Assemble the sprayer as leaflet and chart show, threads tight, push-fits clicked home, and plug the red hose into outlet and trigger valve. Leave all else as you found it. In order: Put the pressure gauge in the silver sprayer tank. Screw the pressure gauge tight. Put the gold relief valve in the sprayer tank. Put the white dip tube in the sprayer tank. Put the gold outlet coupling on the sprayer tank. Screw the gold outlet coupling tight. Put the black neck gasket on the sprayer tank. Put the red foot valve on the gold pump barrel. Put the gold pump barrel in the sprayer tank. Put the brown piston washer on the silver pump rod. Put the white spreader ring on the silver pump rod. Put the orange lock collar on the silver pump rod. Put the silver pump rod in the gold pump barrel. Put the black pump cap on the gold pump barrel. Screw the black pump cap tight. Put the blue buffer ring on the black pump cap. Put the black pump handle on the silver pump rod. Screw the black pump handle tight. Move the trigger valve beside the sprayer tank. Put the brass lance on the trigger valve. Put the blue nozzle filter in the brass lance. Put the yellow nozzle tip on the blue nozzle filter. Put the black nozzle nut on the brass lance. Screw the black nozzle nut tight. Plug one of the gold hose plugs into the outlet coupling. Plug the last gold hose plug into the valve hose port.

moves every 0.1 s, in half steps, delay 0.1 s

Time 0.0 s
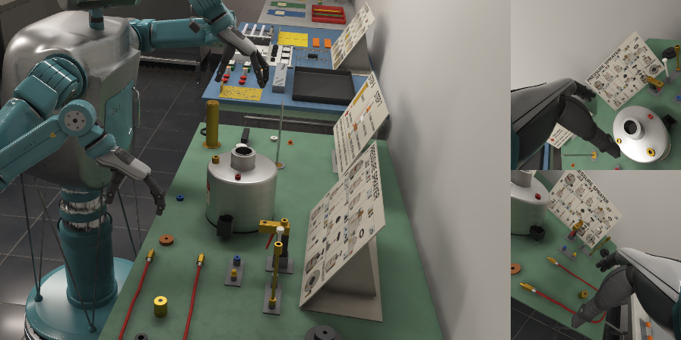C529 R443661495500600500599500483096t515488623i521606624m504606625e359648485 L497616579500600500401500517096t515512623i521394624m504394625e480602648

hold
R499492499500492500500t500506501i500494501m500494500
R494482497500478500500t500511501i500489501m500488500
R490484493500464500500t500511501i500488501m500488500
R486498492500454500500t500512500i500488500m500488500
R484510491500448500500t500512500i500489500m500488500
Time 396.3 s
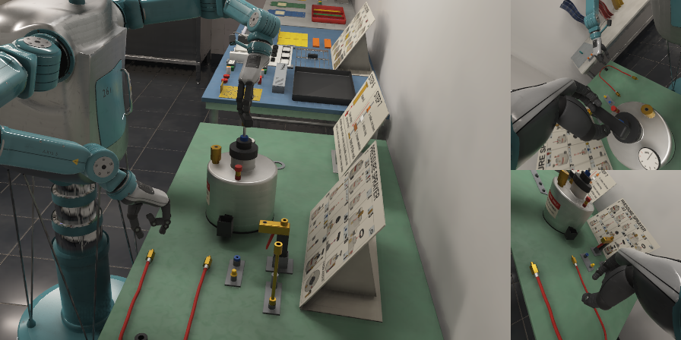C529 R453675490500600500591500541020t515522624i515572626m506543574e375595447 L502633579501600501509499600040t515481624i524426625m506425625e471581664

L499500499497420500500
L500500500499426501500
L500500500499428501500
L500500500500424500500e492464471
L499500499500416500500e508500474
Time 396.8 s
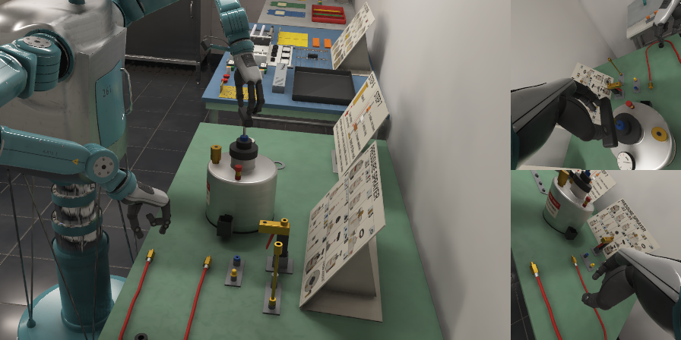C529 R453675490500600500591500541020t515522624i515572626m506543574e375595447 L502633579500600500440500580040t515481624i524426625m506425625e465561663

L501500499500408500500
L501500499499402499500
L500500497499402499500
L501508499500416500500e503490421
L501518501500438500500e504500438
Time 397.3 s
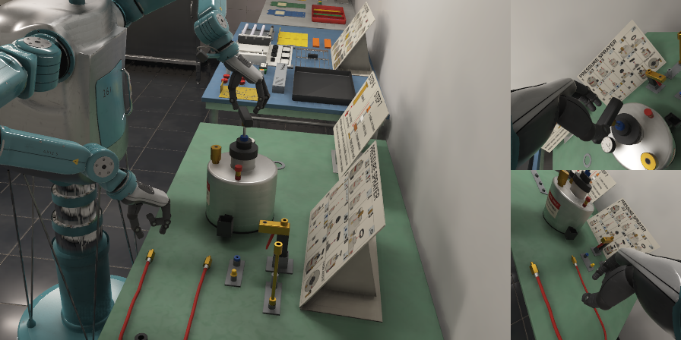C529 R453675490500600500591500541020t515522624i515572626m506543574e375595447 L502633579500600499400500509040t515481624i524426625m506425625e467558649

L501524501501468499500e510518469
L500526500501490501500e517534491
L500518500e511524500
L500506500500500500500e504510501
hold
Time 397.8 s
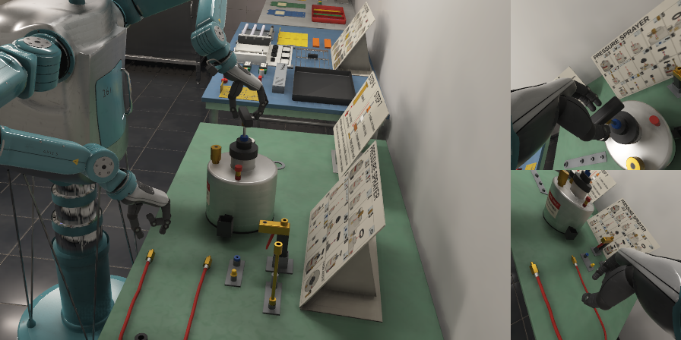C529 R453675490500600500591500541020t515522624i515572626m506543574e375595447 L502639579499600500402499480040t515481624i524426625m506425625e469563642

hold
L500500500500504500500t500497500i500502500m500503500
L500502500500508500500t500495500i500504500m500504500
Lm500504500
L500500500500504500500t500496500i500504500m500504500
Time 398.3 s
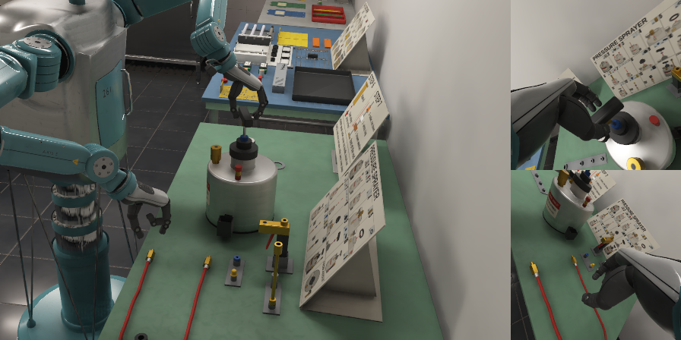C529 R453675490500600500591500541020t515522624i515572626m506543574e375595447 L502639579500600500401500483036t515478624i524427625m506428625e469563642

Lt500497500i500504500m500504500
L500500500500502500500t500497500i500504500m500504500
L500500500500502500500t500497500i500504500m500504500
L500500500500508500500t500497500i500504500m500504500
L500504500500538500500t500496500i500504500m500504500
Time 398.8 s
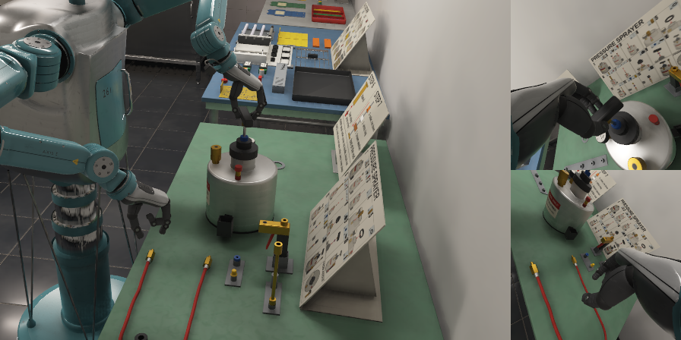C529 R453675490500600500591500541020t515522624i515572626m506543574e375595447 L502639579500600500401500486025t515474624i524433625m506434625e469563643

L500508500500572500500t500501500i500502500m500504500e498506567
L499510501499594501500i500499500m500504500e495514581
L499510501499600501500t501493498i499502499m500501499e493518581
L499508501500592500500t502481495i499508498m500505498e492514558
L499506501500580500500t502472491i498514496m500509496e493508537
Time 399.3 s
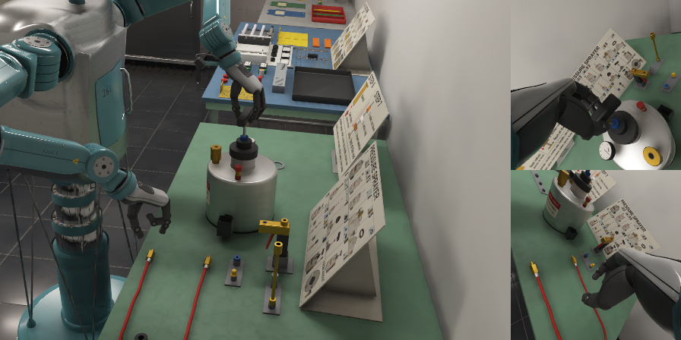C529 R453675490500600500591500541020t515522624i515572626m506543574e375595447 L502640579500600500412500548022t515473624i524435625m506438625e468565658

L500504500500572500500t502473490i498515495m500511495
L500502500499568501500t503473490m499512494e507542528
L501502501499568501500e514570529
L501504501499570501500
L500504500500576500500
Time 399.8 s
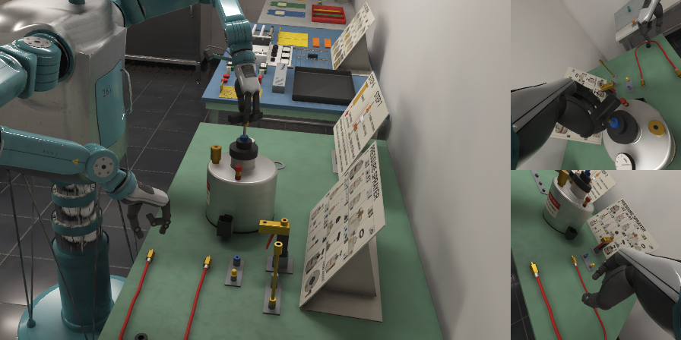C529 R453675490500600500591500541020t515522624i515572626m506543574e375595447 L502640579500600500462500592018t514470624i524436625m506438624e469574667

L500502500500584500500
L500504500501592501500
L501504501501600501500e522542427
L500502500500606500500
L500502500500608500500
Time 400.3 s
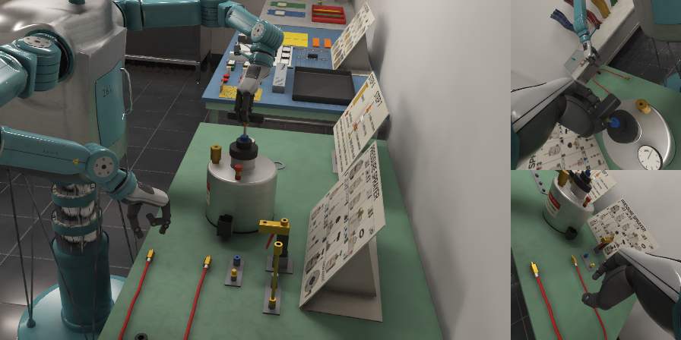C529 R453675490500600500591500541020t515522624i515572626m506543574e375595447 L502641579500600500539500592018t514470624i524436625m506438624e474590658

L500504500501606501500e506504371
L501504499503606500500
L500502500503584500500
L500502500503542500500
hold
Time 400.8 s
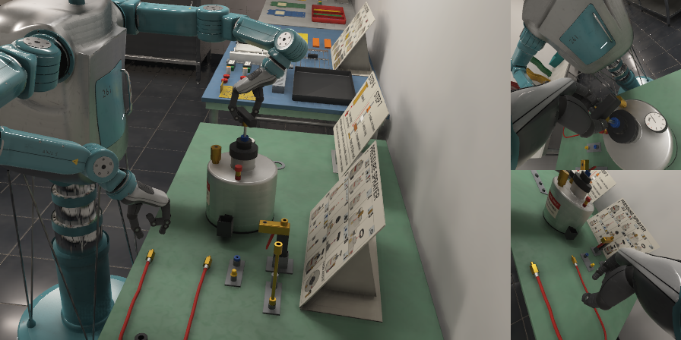C529 R453675490500600500591500541020t515522624i515572626m506543574e375595447 L502641579500600499597501524018t514470624i524436625m506437624e475592627

hold
hold
L500494500t502486496i499508498m500506498
L500488500t501500500i500501500m500501500
L500486500t500501500i500499500m500499500
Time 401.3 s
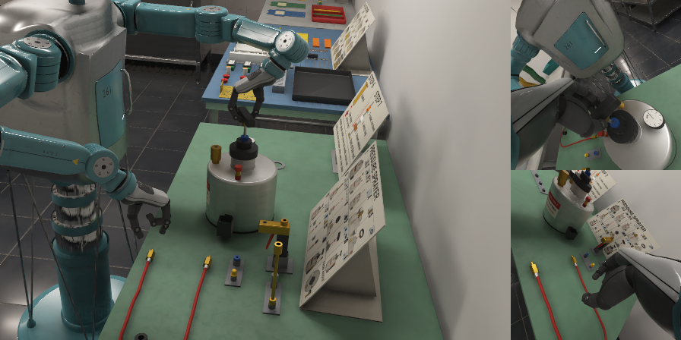C529 R453675490500600500591500541020t515522624i515572626m506543574e375595447 L502640579500600500598500520019t514470624i524436625m506437625e474592625

L500486500t500501500i500498500m500498500
L500478500t500501500i500498500
L500472500500496500500t500502500i500497500m500498500
L499476499500472500500t500508500i500492500m500491500
L500486500500442500500i500494500e509492578
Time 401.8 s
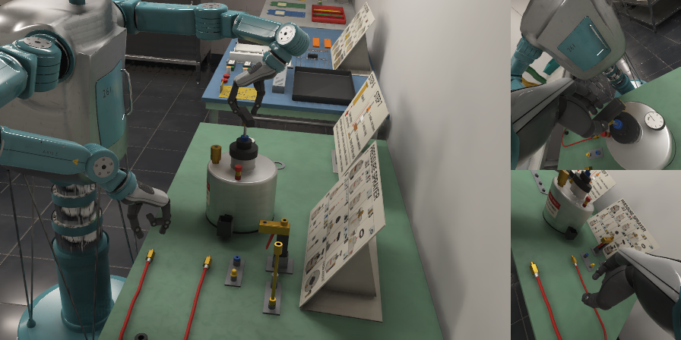C529 R453675490500600500591500541020t515522624i515572626m506543574e375595447 L502635579500600500598500521024t514473624i524433625m506435625e474590625

L500494503500418500500e509492607
L499498501500404500500i499499500
L499500499499398501500t501501500e491492621
L500500500497396500500
L500500500497396500500i500499500e476468596
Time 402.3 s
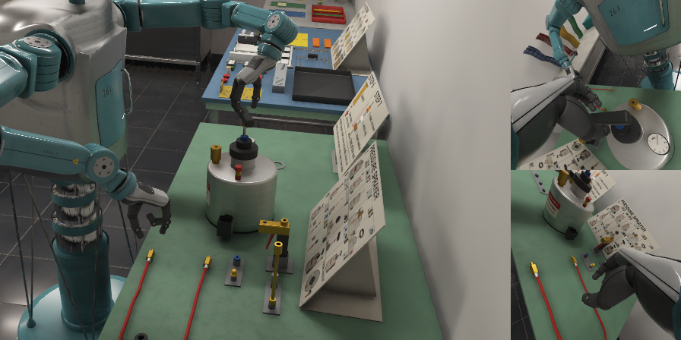C529 R453675490500600500591500541020t515522624i515572626m506543574e375595447 L502633579501600501559499581039t515480624i524426625m506426625e475587651

L499500499497396500500
L499500499497406500500e475436547
L499500499497416500500e472420521
L500500500497422500500
L499500501499426501500
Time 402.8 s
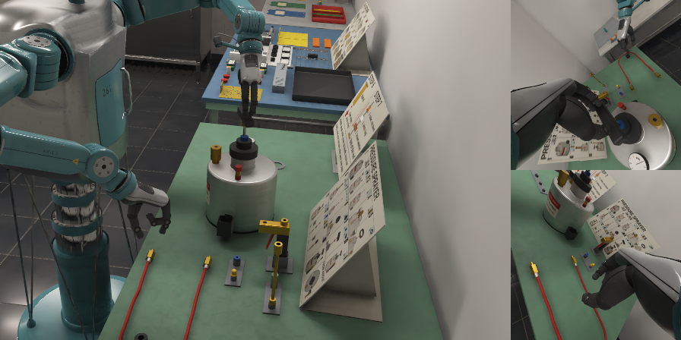C529 R453675490500600500591500541020t515522624i515572626m506543574e375595447 L502633579500600501474499597040t515480624i524426625m506426625e468573667

L497498500499428501500e481436474
L499500499500422500500e498476473
L501502499500414500500e512506470
L504500498499406499500
L501498499499400499500
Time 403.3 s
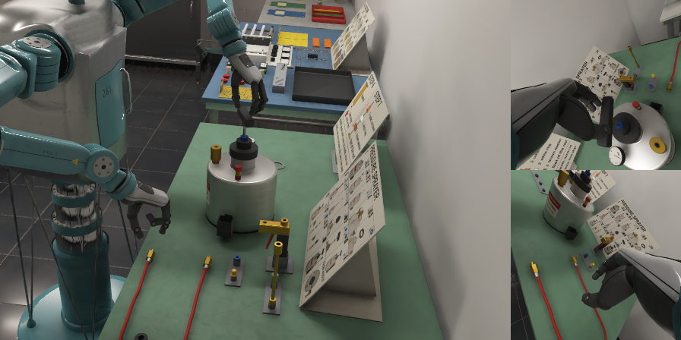C529 R453675490500600500591500541020t515522624i515572626m506543574e375595447 L502634579500600501417499556040t515480624i524426625m506426625e466562661

L500500497500404500500
L500510497500420500500e505492422
L500522500501444499500e504500440
L500528503501472499500e505508466
L499526501501492501500
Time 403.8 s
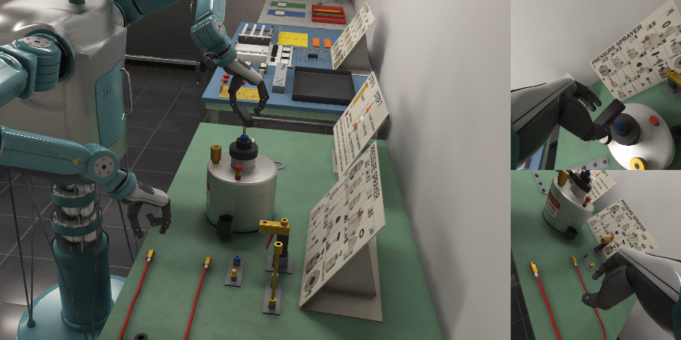C529 R453675490500600500591500541020t515522624i515572626m506543574e375595447 L502636579501600500401500484040t515480624i524426625m506426625e468560643

L500514500
hold
hold
hold
hold
L500500500500504500500t500496500i500504500m500504500
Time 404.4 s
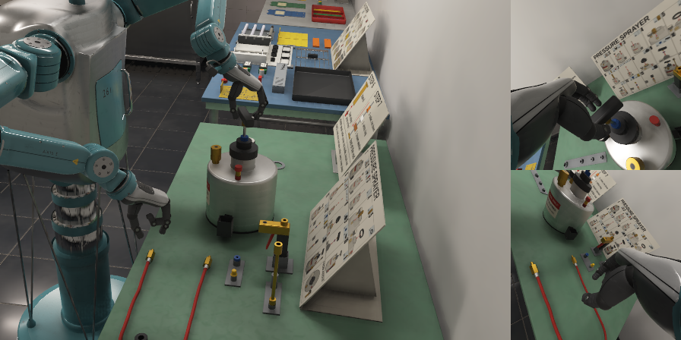C529 R453675490500600500591500541020t515522624i515572626m506543574e375595447 L502639579500600500402500480040t515480624i524426625m506426625e469561641

L500500500500508500500t500495500i500505500m500505500
Li500505500
L500500500500504500500t500496500i500505500m500505500
Lt500497500i500505500m500505500
L500500500500502500500t500497500i500505500m500505500
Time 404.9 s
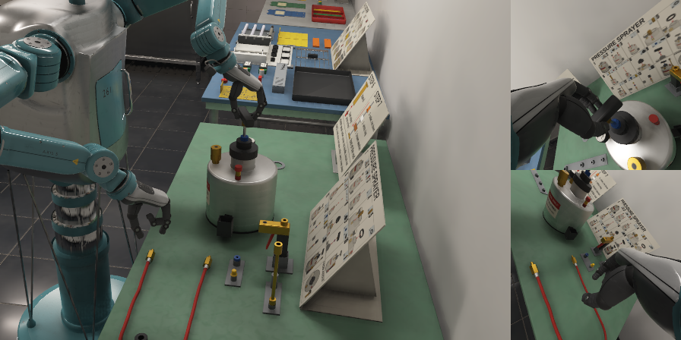C529 R453675490500600500591500541020t515522624i515572626m506543574e375595447 L502639579500600500401500485028t515475624i524432625m506432625e469562642

L500500500500502500500t500496500i500505500m500505500
L500500500500508500500t500496500i500503500m500505500
L500504500500538500500t500501500i500500499m500505500
L500508500500572500500t500495499i500504499m500502499e501510564
L499510501499594501500t501483495i499509497m500505497e497514582
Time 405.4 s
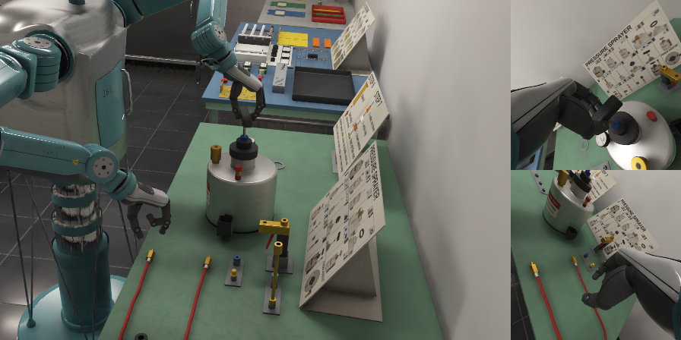C529 R453675490500600500591500541020t515522624i515572626m506543574e375595447 L502639579500600501400500505022t516474625i524435625m506438626e469562645

L499508501499600501500t502473491i498514496m500509495e494518579
L499508501500592500500t503471490i498514496m500511495e493516560
L499508501500580500500m499512495e493506537
L499508501499572501500i497514495
L501508501499568501500e507542531
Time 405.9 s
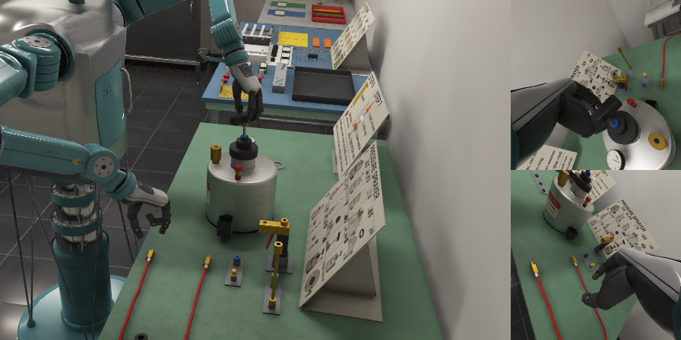C529 R453675490500600500591500541020t515522624i515572626m506543574e375595447 L502640579500600500435500576018t515471624i524437625m506438625e467564662

L501508501500566500500e516574529
L500508503501568501500
L500508503501574501500
L501508501501582501500
L501508501501590501500
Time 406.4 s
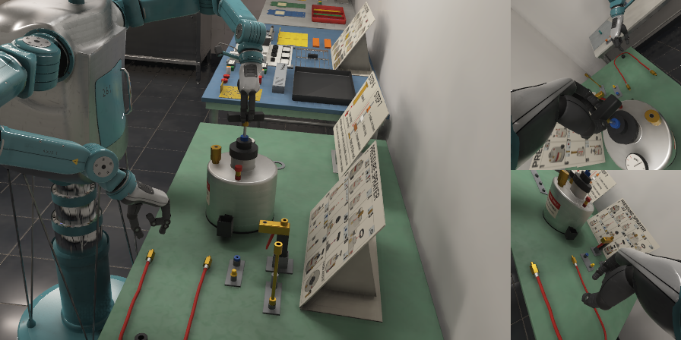C529 R453675490500600500591500541020t515522624i515572626m506543574e375595447 L502640579501600500494500600018t515471624i523437625m506439625e470580667

L501508501501600501500e522546430
L501508501500606503500e520528406
L501508501501608501500
L501508501500608500500
L501508501501606501500
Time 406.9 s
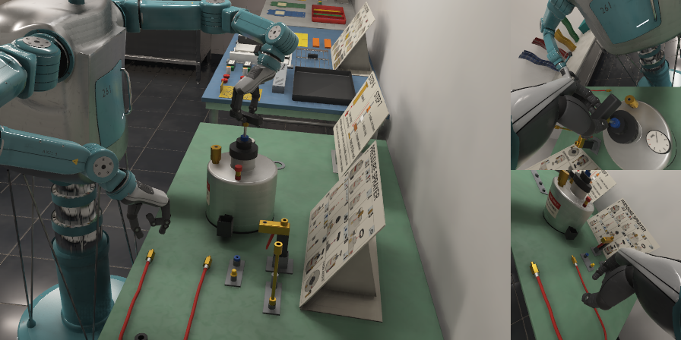C529 R453675490500600500591500541020t515522624i515572626m506543574e375595447 L502640579501600499577500564018t515470624i523436625m506438625e476591647

L501508501503586500500
L500508500503546500500
hold
hold
hold
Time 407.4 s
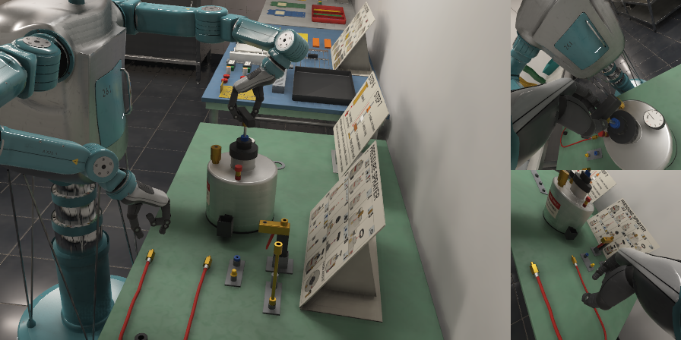C529 R453675490500600500591500541020t515522624i515572626m506543574e375595447 L502640579500600499598500519018t515470624i523436625m506438625e474592626

L501500499t502485496i499508498m500507498
L500492500t500499500i500501500m500501500
L500490500t500501500i500499500m500499500
L500488500t500501500i500499500
L500478500t500501499i500498499m500498499
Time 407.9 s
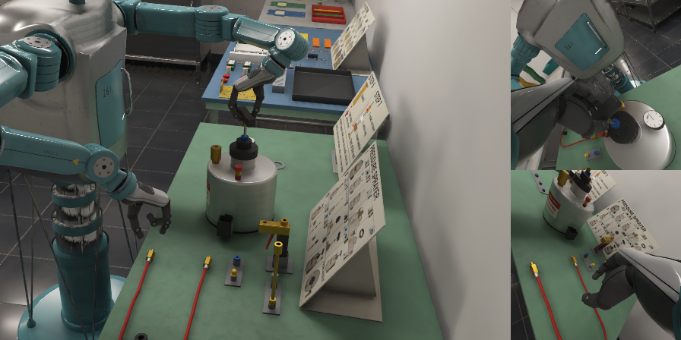C529 R453675490500600500591500541020t515522624i515572626m506543574e375595447 L502639579500600500598500520022t515473625i523435626m506437625e474592626

L500470500500496500500t500502500i500498500m500498500
L500476500500472500500t500507500i500492500m500491500e505480535
L500486500500442500500t500508500m500490500
L501494501500418500500t500506500
L499498501499404501500m501497500e502496620
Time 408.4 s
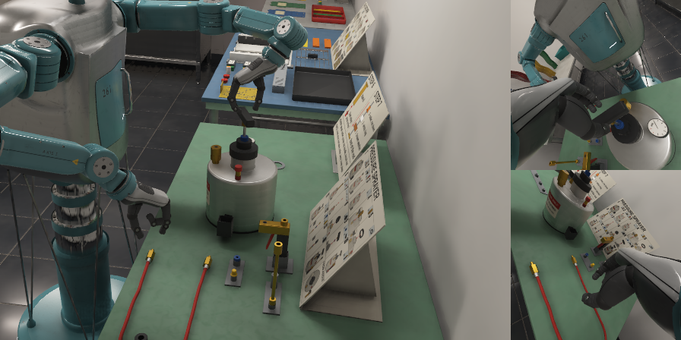C529 R453675490500600500591500541020t515522624i515572626m506543574e375595447 L502634579501600500589499547037t515480624i523427625m506427625e475588633

L497500500499398501500i501499500
L497500500499396501500e484478608
L499500499497396500500
L500500500497398500500
Re500502500 L499500499497406500500e472436548
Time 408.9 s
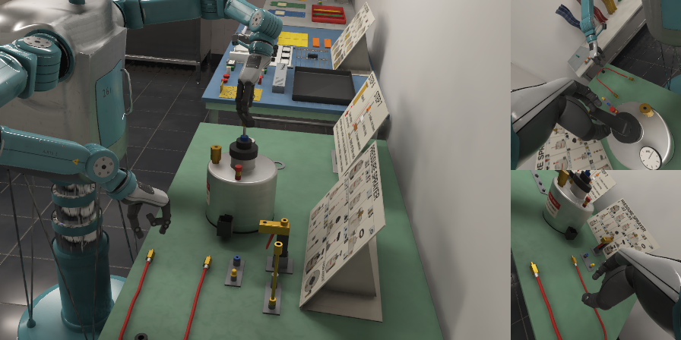C529 R453675490500600500591500541020t515522624i515572626m506543574e375595447 L502634579500600501515499599040t515481624i524426625m507426625e473583661

L499500499497414500500e472414515
L499500499497420500500
L499500499499426501500
L500500500499428501500e481434465
L500500500500424500500e495472473
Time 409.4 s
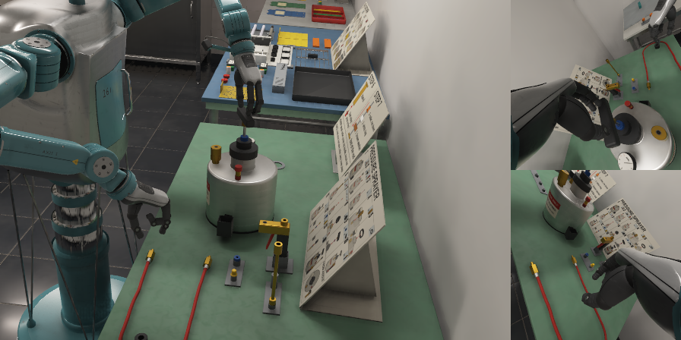C529 R453675490500600500591500541020t515522624i515572626m506543574e375595447 L502634579500600500443500582040t515481624i524426625m507426625e465563664

L500500500500414500500e510504471
L501500499500406500500
L503498497500400500500
L501500499500404497500
L500510500500420497500
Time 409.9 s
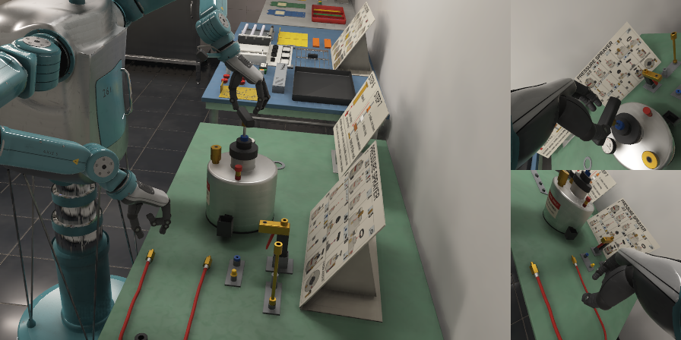C529 R453675490500600500591500541020t515522624i515572626m506543574e375595447 L502634579500600500401500514040t515481624i524426625m507426625e466559652

L500520500500444500500e514522450
L500528500501472501500e515528475
L500526500
L500514500
hold
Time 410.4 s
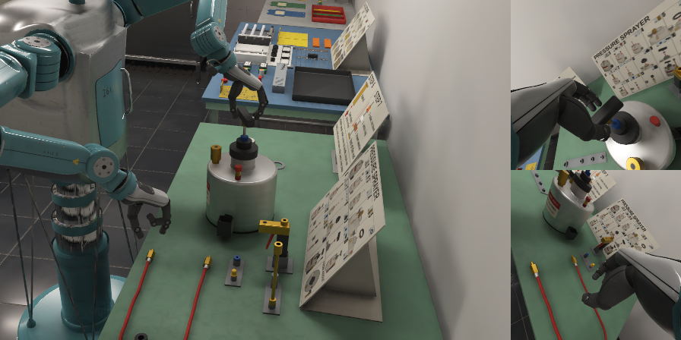C529 R453675490500600500591500541020t515522624i515572626m506543574e375595447 L502639579500600500402500480040t515481624i524426625m507426625e469562641

hold
L500500500500504500500t500495500i500505500m500504500
L500500500500508500500m500505500
Lt500495500i500505500
L500500500500504500500t500496500i500505500m500505500
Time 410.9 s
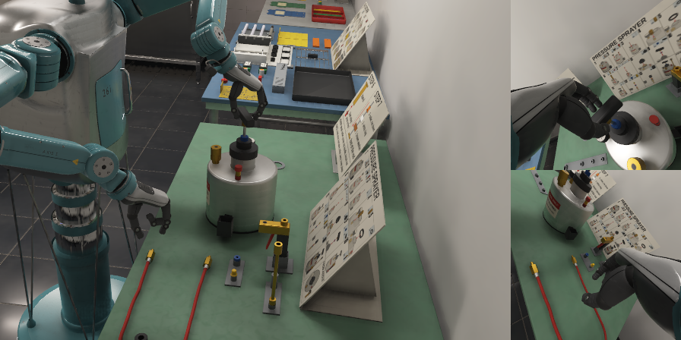C529 R453675490500600500591500541020t515522624i515572626m506543574e375595447 L502639579500600500401500484032t515477624i524430625m507430625e469563642

Lt500496500i500505500m500505500
L500502500500502500500t500496500i500505500m500505500
L499502501500502500500t500496500i500505500m500505500
L499502501500510500500t500501500i500501500m500505500
L499504499500540500500t500501500m500505500
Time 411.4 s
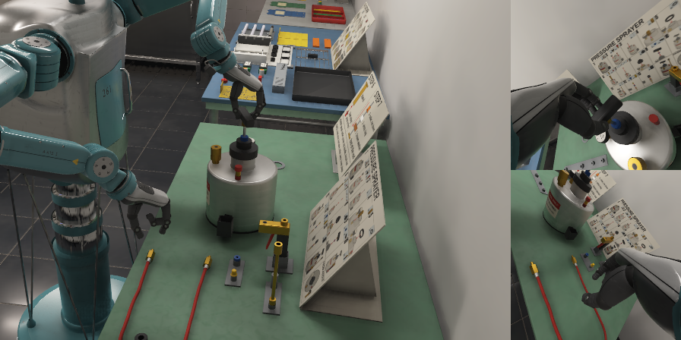C529 R453675490500600500591500541020t515522624i515572626m506543574e375595447 L502639579500600500401500486022t515473625i524435626m507437625e469563643

L499508499499572501500t500494499i499505499m500502499e499510565
L499510501499592501500t501481495i498510497m499505497e495514581
L499510501500600500500t503472490i498514495m499509495e494520577
L499510501500592500500t504471489i498515495m499511495e492514558
L499510501500578503500m499512495e493506537
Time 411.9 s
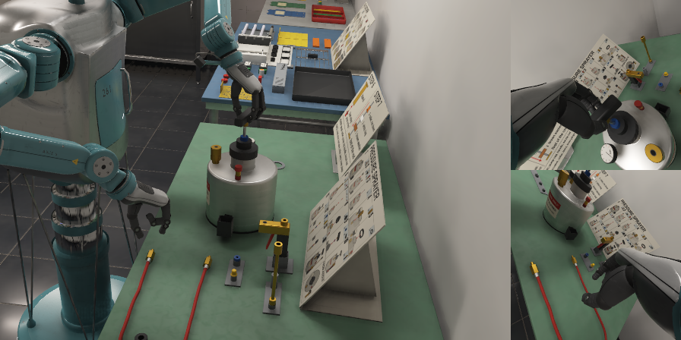C529 R453675490500600500591500541020t515522624i515572626m506543574e375595447 L502640579500600500417500555018t514471624i524437625m506438624e468565658

L500508503500570503500i497515495e498514526
L501508501500568500500e508544527
L501508501500568500500e515572528
L502508504499568501500
L500508503500574503500
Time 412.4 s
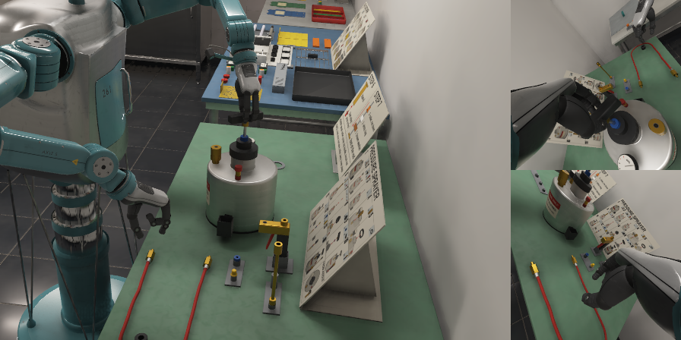C529 R453675490500600500591500541020t515522624i515572626m506543574e375595447 L502640579501600500467500595018t515471624i523436625m506438624e469573666

L500508503501582501500
L501508501501590501500
L501508501501600501500e523544426
L500508503501606501500e521528405
L501508501501606501500e515518388
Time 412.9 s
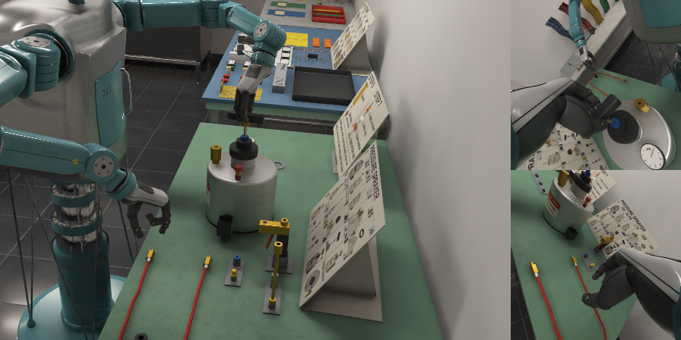C529 R453675490500600500591500541020t515522624i515572626m506543574e375595447 L502640579500600500547500588018t515470624i523436625m506438625e474589658

L501508501501606501500e506512374
L501508501501608499500e494506366
L500508500501588499500e488502387
L500508500503546500500
hold
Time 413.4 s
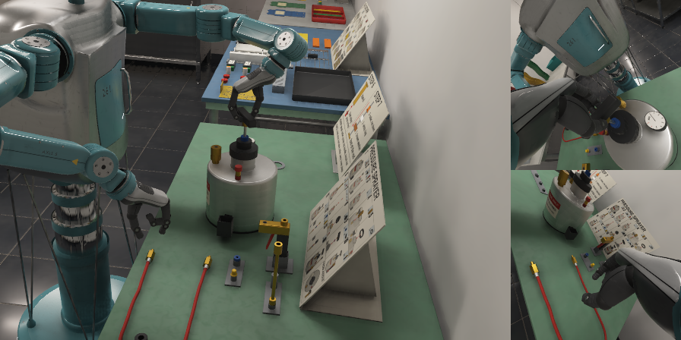C529 R453675490500600500591500541020t515522624i515572626m506543574e375595447 L502640579500600499598500522018t515470624i523436625m506438625e475592628

hold
Lt503473490i498516495
L501504499t501485496i499509498m500507498
L501496499t500499500i500501500m500501500
L501492501t500501500i500499500m500499500
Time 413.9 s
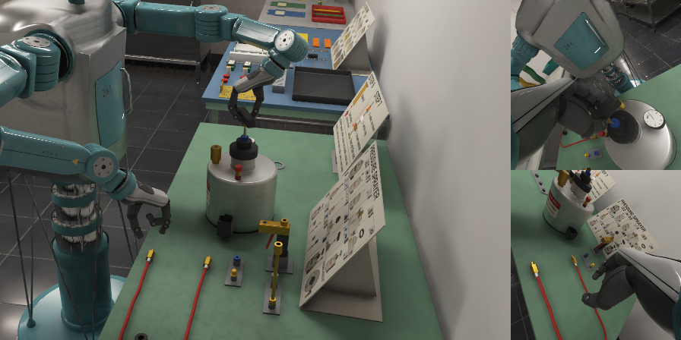C529 R453675490500600500591500541020t515522624i515572626m506543574e375595447 L502640579500600499598500519019t514471624i524436626m506438625e474592626

L501490501t500501500i500499500m500499500
L500484500t501501499i500498499m500498499
L499474499t500502499i500498499m500498499
L499472499500488500500t501508500i500492500m500491500
L500480500500460500500i500492500m500491500
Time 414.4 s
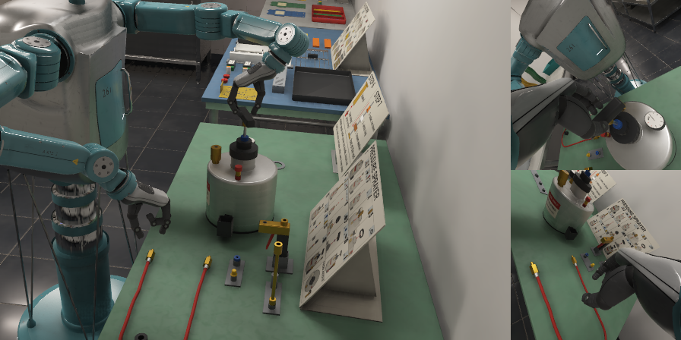C529 R453675490500600500591500541020t515522624i515572626m506543574e375595447 L502636579500600500598500521025t515474624i524433625m506435625e474590625

L501490501500432500500e511492587
L500496503500412500500e506494613
L499500501499400501500
L499500499499396501500e488488615
L499500499499396501500
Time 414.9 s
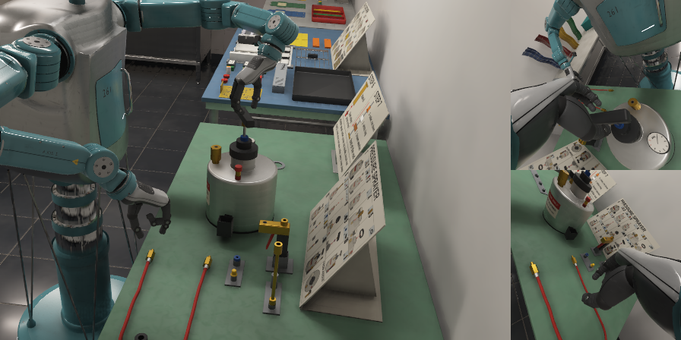C529 R453675490500600500591500541020t515522624i515572626m506543574e375595447 L502634579501600501560499580040t515481624i524425625m506426625e476588648

L500500500497396500500e476458584
L500500500497400500500
L499500499497410500500e473430535
L499500499497418500500
L499500501497424500500e473412488
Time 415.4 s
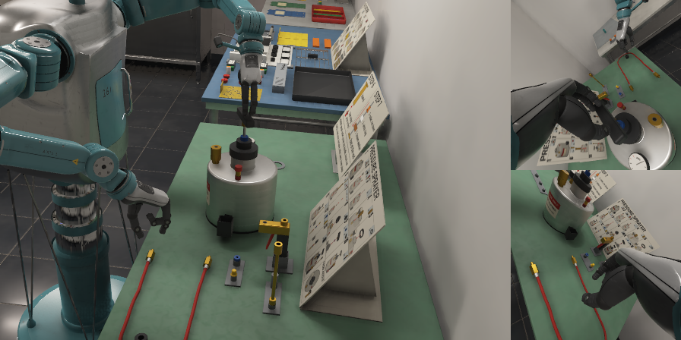C529 R453675490500600500591500541020t515522624i515572626m506543574e375595447 L502634579500600501475499597040t515481624i524425625m506426625e469575666

L497500500499428501500
L499500499500428500500e486450471
L501500499500420500500e506500479
L503500500500410500500
L503500500500402500500
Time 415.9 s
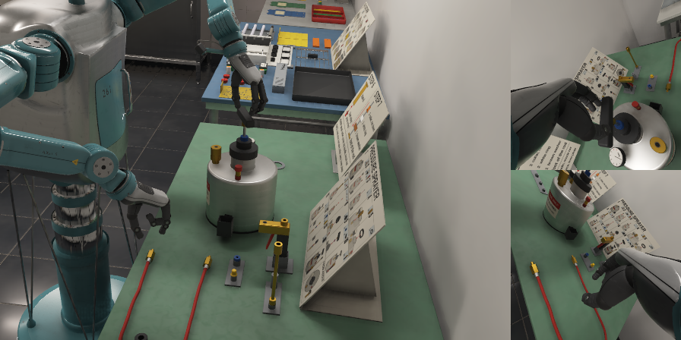C529 R453675490500600500591500541020t515522624i515572626m506543574e375595447 L502634579500600500418499558040t515481624i524425625m506426625e465561661

L500498497499398499500
L500504497499410499500
L501514501500430500500
L501524501501456501500
L499528499
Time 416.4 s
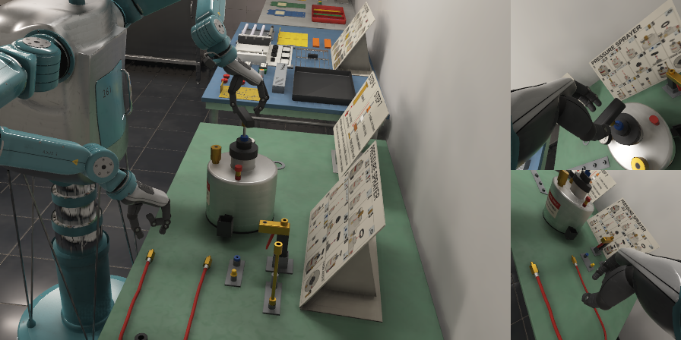C529 R453675490500600500591500541020t515522624i515572626m506543574e375595447 L502636579500600499401500485040t515481624i524425625m506426625e468559644

L499522499
hold
L500502500500500500500
L500500500
Lt500499500i500501500
L500500500500502500500t500495500i500504500m501504500
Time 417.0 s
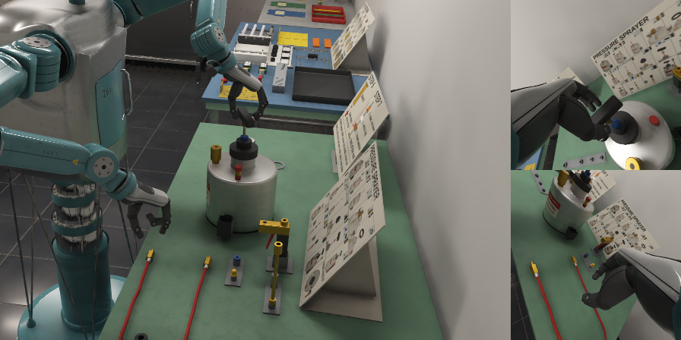C529 R453675490500600500591500541020t515522624i515572626m506543574e375595447 L502639579500600500402500481040t515481624i524425625m506426625e469562641

L500500500500506500500
L500500500500506500500t500496500i500504500m500504501
L500500500500506500500t500496500i500504500m500504500
Li500504500m500504500e506512508
L500500500500502500500t500497500i500504500m500505500
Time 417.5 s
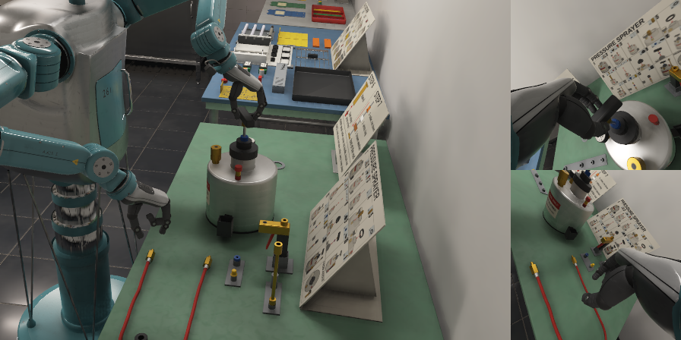C529 R453675490500600500591500541020t515522624i515572626m506543574e375595447 L502639579500600500401500485028t516475624i524431625m506432625e469562642

L500500500500502500500t500496500i500504500m500504500
L500500500i500504500m500504500e503508506
L500502500500518500500t499501500i500499500m500505500e503510520
L500504500500540500500i500499500
L499506501500556500500t500493498i499504499m500502499
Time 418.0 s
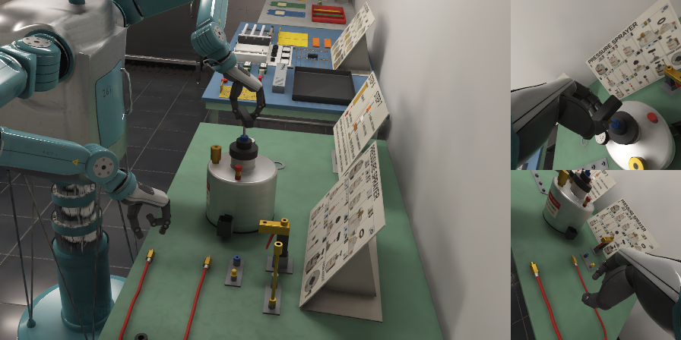C529 R453675490500600500591500541020t515522624i515572626m506543574e375595447 L502639579500600500400500495023t515474624i524434625m506438625e470564645

L499508501500564500500t501480495i499510498m500505497e496508557
L499506501500568500500t503471490i498514496m499510495e495512558
L499508501500570500500t503472490i498514496m499511495
L500508500499572501500i498515495m499512495e494516547
L500510503500570503500e493508537
